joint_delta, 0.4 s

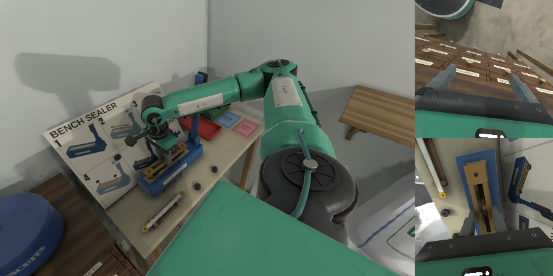R joints 84 71 -95 118 -97 81 -37, 490 -365 98, -1 0 -100, 100 -9 -1, 31. L joints 7 86 -10 130 84 -90 41, 396 420 148, 0 0 -100, 0 100 0, 110. Torso joints 629. Base. Head -56 43. Camera 110 -69 626, 40 -61 -68, -83 -56 1

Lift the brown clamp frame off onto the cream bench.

R501578509547504508469492 L499502501501501501501500 B500500500 E500500
